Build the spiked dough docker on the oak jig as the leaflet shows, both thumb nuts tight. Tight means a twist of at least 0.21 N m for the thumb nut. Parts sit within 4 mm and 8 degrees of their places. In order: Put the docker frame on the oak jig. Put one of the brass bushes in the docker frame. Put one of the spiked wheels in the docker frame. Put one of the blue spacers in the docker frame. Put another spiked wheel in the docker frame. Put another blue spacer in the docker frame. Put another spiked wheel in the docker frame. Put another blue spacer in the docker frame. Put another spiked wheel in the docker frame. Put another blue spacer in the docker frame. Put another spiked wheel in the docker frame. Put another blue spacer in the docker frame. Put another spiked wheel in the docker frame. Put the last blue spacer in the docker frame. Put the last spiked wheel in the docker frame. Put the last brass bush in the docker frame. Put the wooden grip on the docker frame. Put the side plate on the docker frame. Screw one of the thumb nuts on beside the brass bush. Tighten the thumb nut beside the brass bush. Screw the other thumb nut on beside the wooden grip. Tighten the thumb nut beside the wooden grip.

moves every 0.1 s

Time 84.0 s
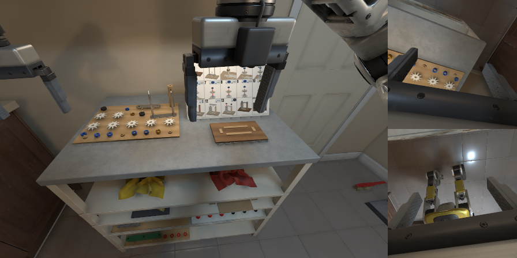C538 R514532304499600500597501523110e578510311 L413542319500600500403500477110e385515258 E487538

hold
B501500496
B504500487
B509500475
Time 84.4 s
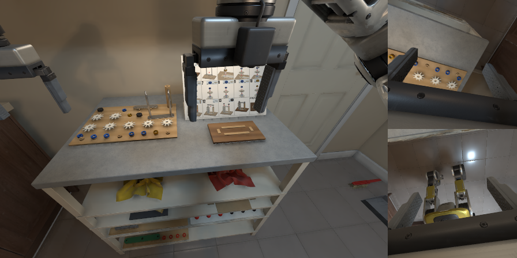C538 R514532304499600500597501523110e577510312 L413542319500600500403500477110e385515257 E487538

B513500463
L501501502 B517499452
R501500500 L501500501 B520499442
B522499435
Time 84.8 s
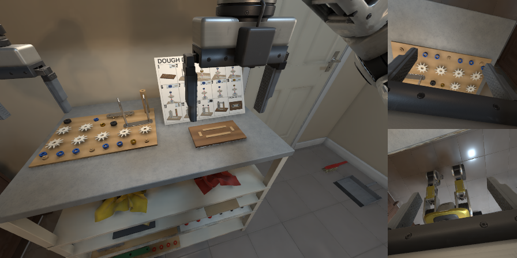C538 R514532304499600500597501523110e576510312 L413542319500600500403500477110e384515254 E487538

L501500501 B524498430
B525498427
B525498426
R501500500 B524498427
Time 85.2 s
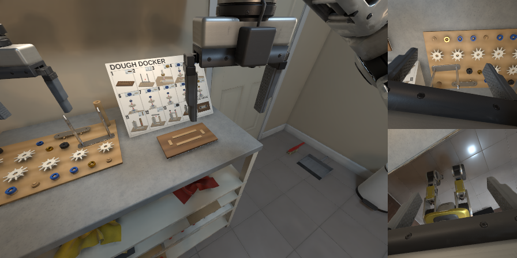C538 R514532304499600500597501523110e576510312 L413542319500600500403500477110e385515254 E487538

B523498430
B522499436
B519499444
R499500500 L499500499 B516499454
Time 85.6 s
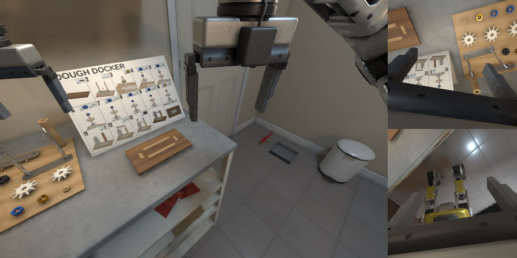C538 R514532304499600500597501523110e577510311 L413542319500600500403500477110e385515255 E487538

B512500465
B508500476
L499500499 B504500488
R499500499 L499500498 B502500493
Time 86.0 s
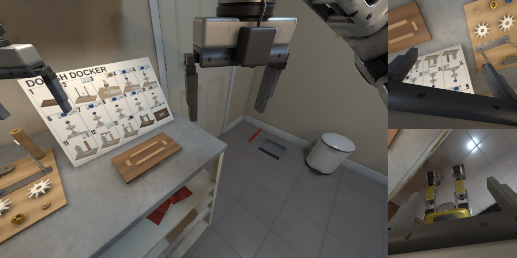C538 R514532304499600500597501523110e578510311 L413542319500600500403500477110e385515258 E487538

B503500489
B504500485
B503500490
hold
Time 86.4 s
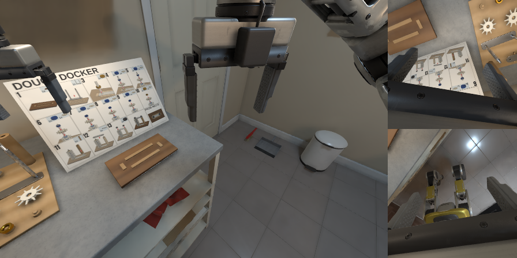C538 R514532304499600500597501523110e578510311 L413542319500600500403500477110e385515258 E487538

L499499499
hold
hold
E501500
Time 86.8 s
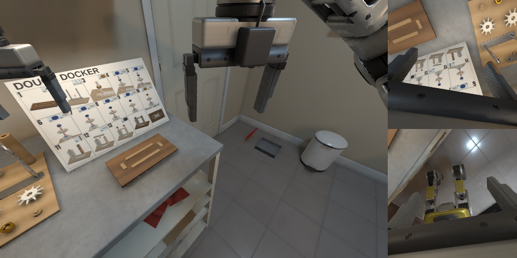C538 R514532304499600500597501523110e578510311 L413542319500600500403500477110e385515258 E487538

E515501
E543502
E577503
E606504
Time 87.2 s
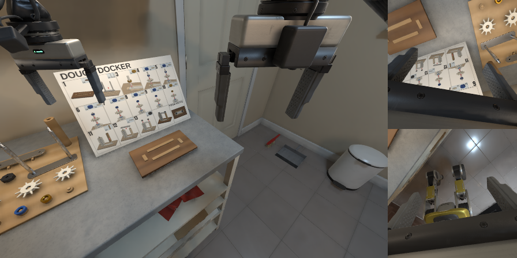C539 R529532299499600500600501502110e594510293 L434542335500600500400500498110e394515282 E499539

E623505
E624505
E609505
E579503
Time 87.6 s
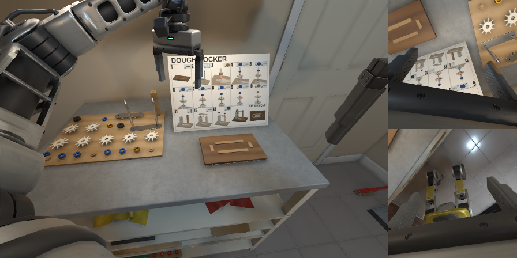C540 R561531276499600500588501452110e613509239 L495542355500600500412500548110e434514328 E529540

hold
hold
hold
hold
hold
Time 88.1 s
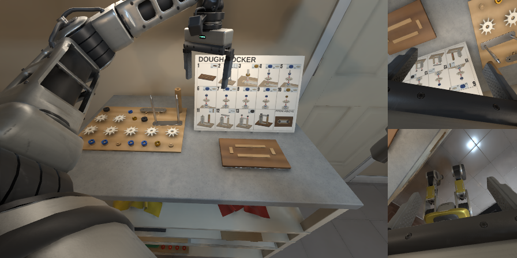C540 R565531269499600500582501443110e614509227 L508542355500600500418500557110e445514335 E535540

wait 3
L499500501500499500500
L498500502501496500500
L496500503501493500500
L494500503501490499500
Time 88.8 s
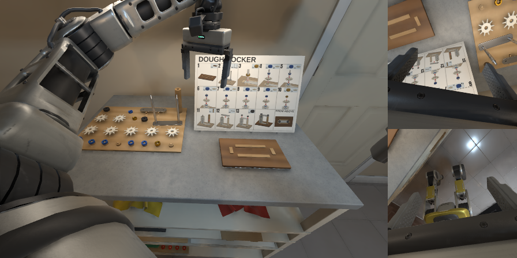C540 R565531269499600500582501443110e614509227 L507542356500600501414500550110e444514334 E535540

L493500505502486499500
L492500506502483499500
L490501507502480498500
L488501507503478498500
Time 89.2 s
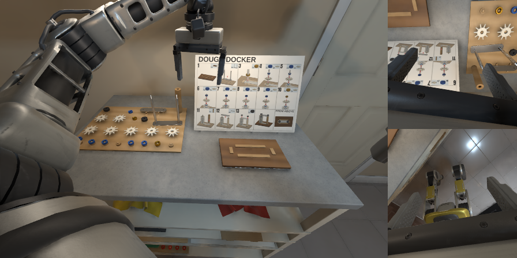C540 R565531269499600500582501443110e613509227 L503542358502600505403501524110e440515334 E535540

L486500508503475497500
L485500509503473497500
L484501509504471496500
L483501510504468495500
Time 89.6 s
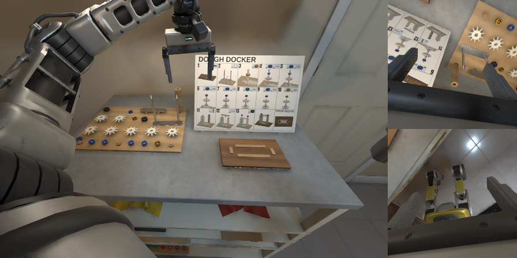C540 R565531269499600500582501443110e613509227 L496542362504599512402506481110e433516332 E535540

L481501509503467495500
L480501509503465494500
L480501509504464493500
L479501509504463492500
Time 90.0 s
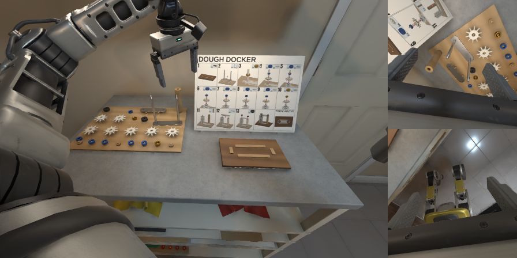C540 R565531269499600500582501443110e614509227 L487543366505598520427517434110e425518329 E535540

L478501508503462491500
L477501508503462491500e481503490
L477501507503461490500e481502489
L478501506503461489500
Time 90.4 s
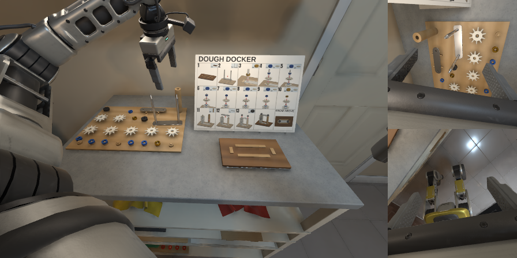C540 R565531269499600500582501443110e613509227 L477543370506596528481528406110e416520325 E535540

L478502506503462489500
L478502505503463489500
L478502504503464488500
L479501503504465487500
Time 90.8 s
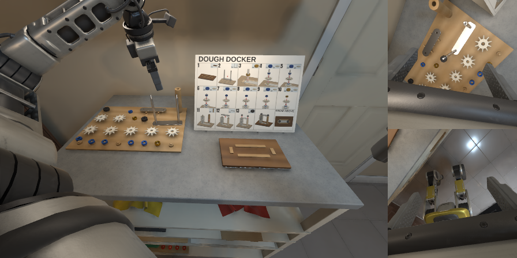C540 R565531269499600500582501443110e613509227 L467544372505593536539531413110e409523320 E535540

L480501502504467487500
L481502502503469488500
L482502502502470488500
L483502501502472488500
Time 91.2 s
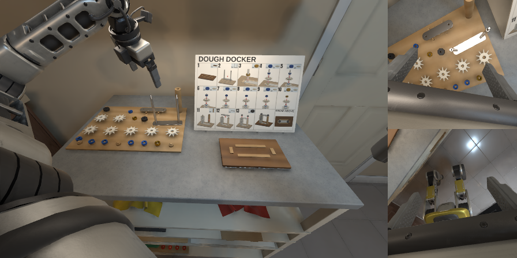C540 R565531269499600500582501443110e613509227 L459544372504591542580523444110e403526315 E535540

L484501500503474489500
L486501500503477489500
L488501500502479490500
L489502500502482491500
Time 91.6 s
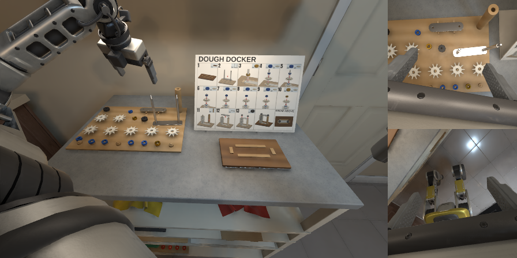C540 R565531269499600500582501443110e614509227 L453545372503588547596510476110e399528310 E535540

L490501500502485493500
L492501499501487494500
L494501499501490495500
L495500500501493496500
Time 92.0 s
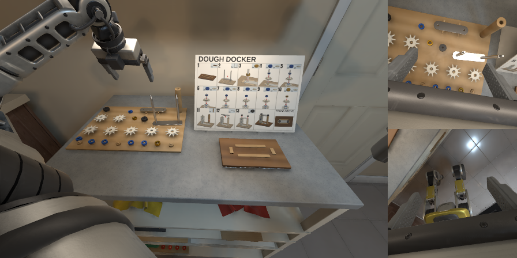C540 R565531269499600500582501443110e613509227 L449545372502587550600501494110e396529307 E535540

L497500500501495498500
hold
hold
L504507499499499500460
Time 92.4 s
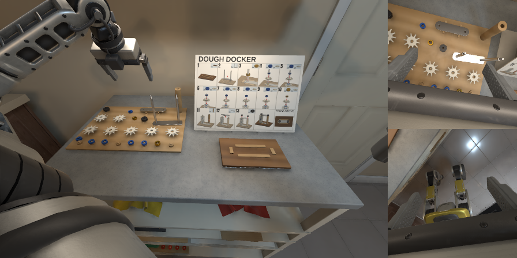C540 R565531269499600500582501443110e613509227 L449546372501587550600500497110e396530306 E535540

L508515499500499499460
L511529499500498500460
L513541498500497500470
L516547497500497500500
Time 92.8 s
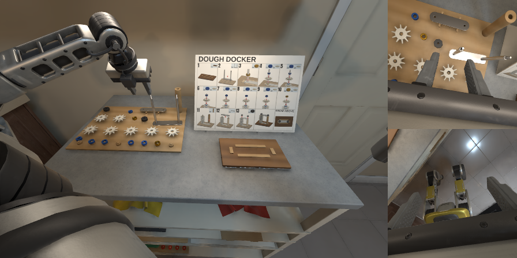C540 R565531269500600500582501443110e613509227 L454560371499587550600500501044e396530306 E535540

L515545498500497500500
L510536502500498500500
L505525505
L502513504
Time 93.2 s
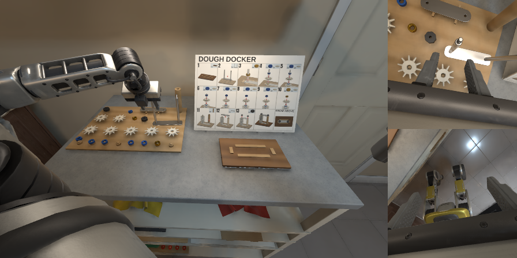C540 R565531269500600500582501443110e613509227 L458575372498587550600500504044e397531308 E535540

hold
hold
hold
hold
L499509505500500500492
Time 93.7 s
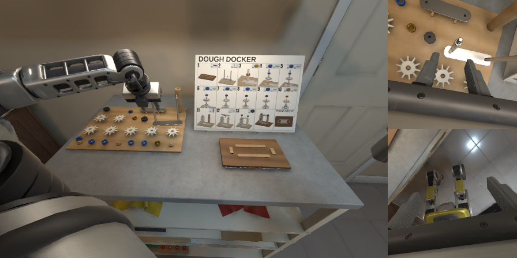C540 R565531269499600500582501443110e613509227 L458575373498587550600500504043e397531308 E535540

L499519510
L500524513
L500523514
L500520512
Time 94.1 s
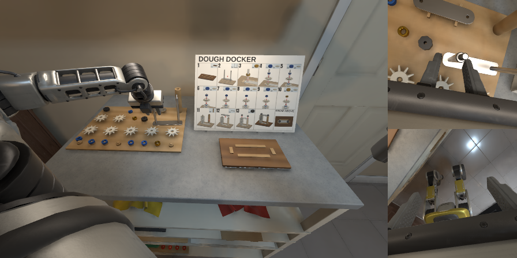C540 R565531269499600500582501443110e613509227 L458585379498587550600500504036e399532311 E535540

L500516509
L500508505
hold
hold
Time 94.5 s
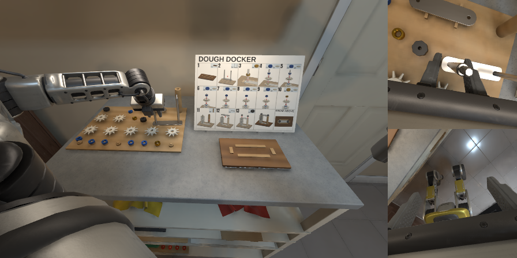C540 R565531269499600500582501443110e613509227 L458588380498587550600500504036e400532312 E535540

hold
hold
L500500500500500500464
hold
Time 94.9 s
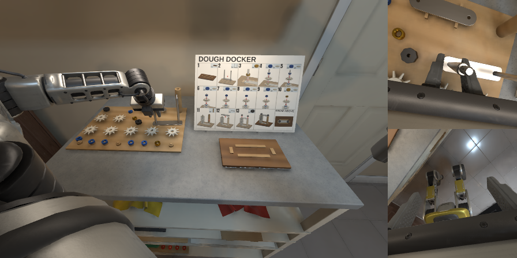C540 R565531269499600500582501443110e613509227 L458588380498587550600500504012e400532312 E535540

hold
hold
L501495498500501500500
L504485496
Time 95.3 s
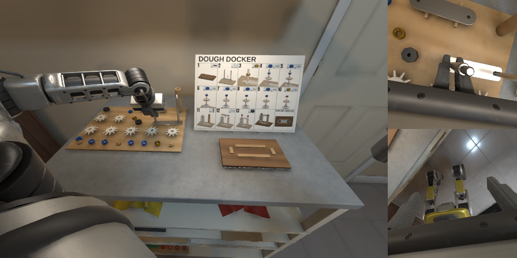C540 R565531269500600500582501443110e614509227 L458587380498587550600501503009e400532312 E535540

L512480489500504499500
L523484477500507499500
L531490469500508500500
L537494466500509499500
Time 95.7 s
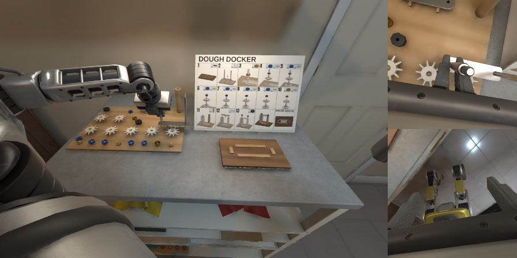C540 R565531269500600500582501443110e613509227 L469581369503587550600500492009e401532312 E535540

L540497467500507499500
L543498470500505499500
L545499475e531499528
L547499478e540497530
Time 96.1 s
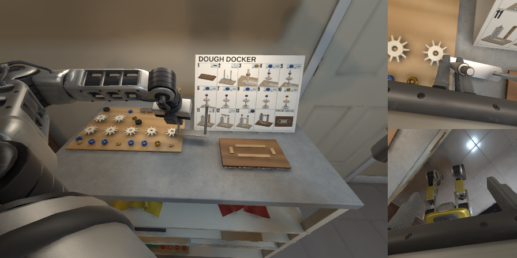C540 R565531269500600500582500443110e613509227 L489581357507587549599500486009e411532322 E535540

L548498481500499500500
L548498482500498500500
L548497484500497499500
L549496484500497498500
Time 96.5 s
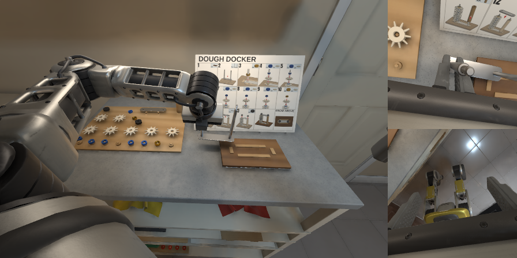C540 R565531269500600500582500443110e613509227 L510580349505587550600500490009e433532334 E535540

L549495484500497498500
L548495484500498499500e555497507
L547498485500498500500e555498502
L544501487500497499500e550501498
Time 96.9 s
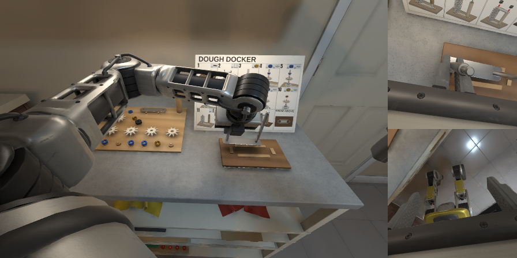C540 R565531269500600500582500443110e613509227 L531579343502587550600501495009e458532337 E535540

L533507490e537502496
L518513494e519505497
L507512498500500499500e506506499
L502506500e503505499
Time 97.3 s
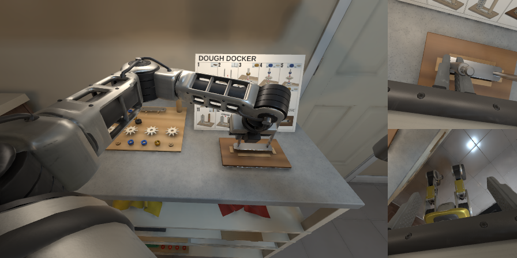C540 R565531269500600500582500443110e613509227 L539583341502587550600500496009e469533336 E535540

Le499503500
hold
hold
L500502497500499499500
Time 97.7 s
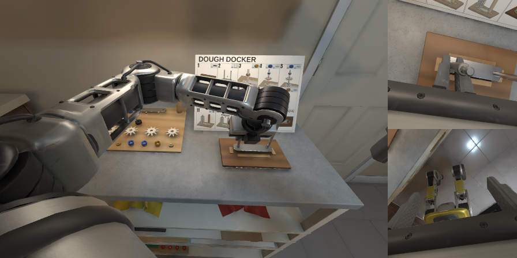C540 R565531269499600500582501443110e613509227 L539584340502587550600500496009e469535336 E535540

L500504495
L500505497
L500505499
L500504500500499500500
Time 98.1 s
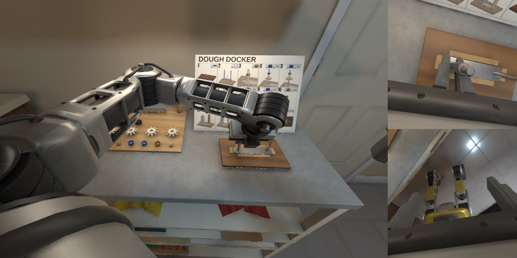C540 R565531269499600500582501443110e613509227 L539587339502587550600499497009e470536336 E535540

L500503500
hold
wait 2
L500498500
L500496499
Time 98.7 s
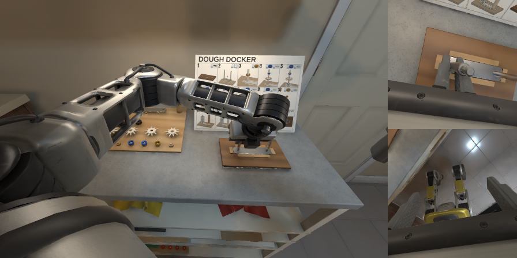C540 R565531269499600500582501443110e613509227 L539587339501587550600500498009e470536336 E535540

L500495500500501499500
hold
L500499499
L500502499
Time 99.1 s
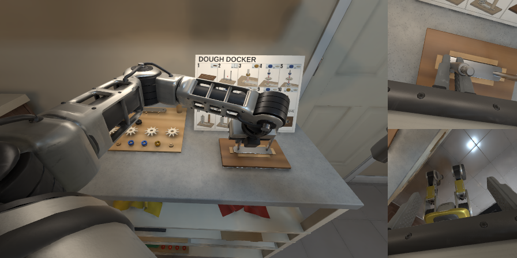C540 R565531269499600500582501443110e614509227 L539586339502587550600500497009e470536336 E535540

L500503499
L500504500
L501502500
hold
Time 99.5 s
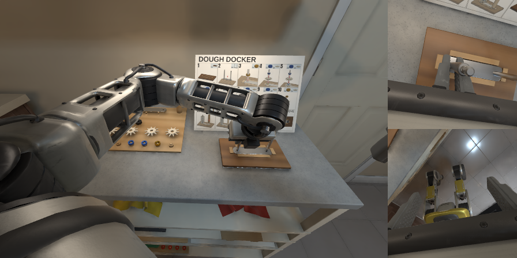C540 R565531269500600500582501443110e614509227 L539587339502587550600500497009e470536336 E535540

hold
L500499500
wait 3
L500500500500500500534
hold
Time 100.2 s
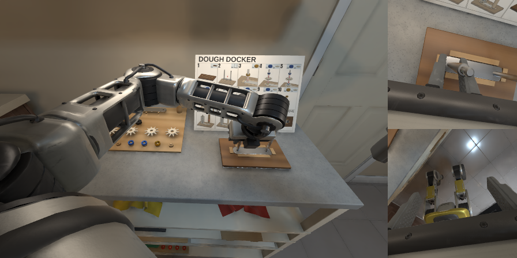C540 R565531269499600500582501443110e614509227 L539587339502587550600500497036e470536336 E535540

hold
hold
L500500500
L500493496
L500483492
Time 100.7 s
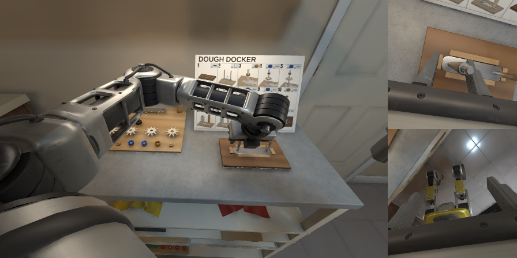C540 R565531269499600500582501443110e614509227 L539586339502587550600500497043e470536336 E535540

L498478488501503500500
L495479487502506500500e497484502
L491484488502510500500e489481502
L487491490503513500500e481486503
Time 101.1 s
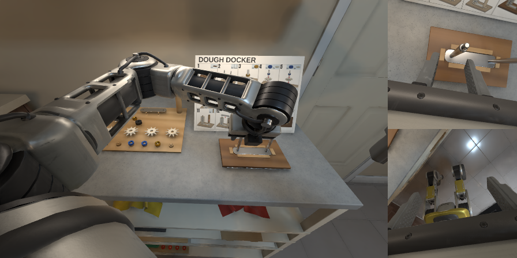C540 R565532269499600500582501443110e614510227 L537578333507585552599500488043e468530337 E535540

L481498496504516499500e472494502
L477502503504517499500e460498502
L472505511504517499500e447503500
L467509517504517498500e436511494
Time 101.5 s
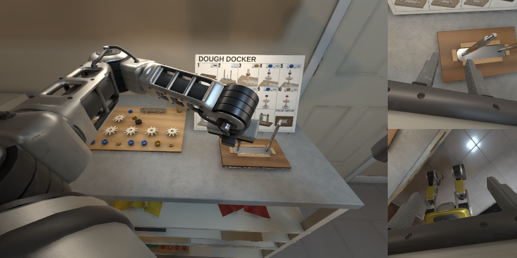C540 R565531269499600500582501443110e613509227 L526577334521582553593500463043e450528337 E535540

L464512523503516498500e429511487
L463513527503515499500
L461512526503514498500
L458511523503514498500
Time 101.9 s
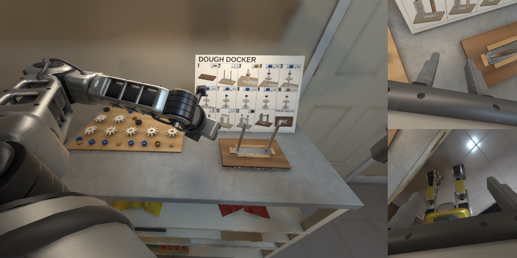C540 R565531269499600500582501443110e614509227 L512582344534579551583500444043e419532327 E535540

L455509518503514498500
L453506512503513497500
L452502505503512497500
L451500499503511497500
